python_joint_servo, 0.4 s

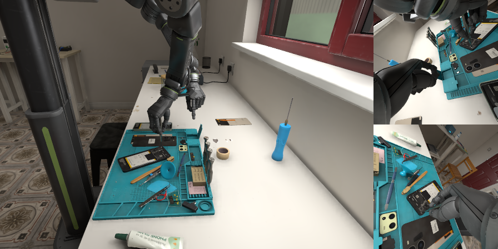R joints 63 29 -131 88 87 -66 -146, 281 -222 827, 2 3 -100, -86 -51 -3, 3, tips 12 32 104, 20 47 106, 5 48 105, -8 34 52, -18 34 47. L joints 59 -2 -121 53 114 -18 -45, 421 -120 842, -6 0 -100, -13 99 1, 0, tips 28 -65 79, 24 -89 104, 5 -33 54, -8 -32 49, -18 -31 46. Torso joints 924. Base. Camera 189 -866 1180, 25 86 -45, 96 -26 2
right.servo_j([1.108, 0.500, -2.290, 1.532, 1.518, -1.145, -2.545])
right.gripper.move(0.003)
right.move_thumb(0.012, 0.032, 0.104)
right.move_index(0.020, 0.047, 0.106)
right.move_middle(0.005, 0.048, 0.105)
right.move_ring(-0.008, 0.034, 0.052)
right.move_little(-0.018, 0.034, 0.047)
left.servo_j([1.023, -0.042, -2.104, 0.927, 1.987, -0.314, -0.777])
left.gripper.move(0.000)
left.move_thumb(0.028, -0.065, 0.079)
left.move_index(0.024, -0.089, 0.104)
left.move_middle(0.005, -0.033, 0.054)
left.move_ring(-0.008, -0.032, 0.049)
left.move_little(-0.018, -0.031, 0.046)
torso.move(0.924)
base.move(0.000, 0.000, 0.000)

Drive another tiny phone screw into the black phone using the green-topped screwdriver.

right.servo_j([1.097, 0.495, -2.289, 1.515, 1.518, -1.141, -2.553])
right.gripper.move(0.000)
right.move_thumb(0.013, 0.036, 0.103)
right.move_index(0.020, 0.045, 0.106)
right.move_middle(0.005, 0.046, 0.105)
right.move_ring(-0.008, 0.035, 0.052)
left.servo_j([1.023, -0.043, -2.104, 0.927, 1.987, -0.315, -0.778])
left.move_index(0.024, -0.092, 0.102)
base.move(0.000, 0.000, 0.001)
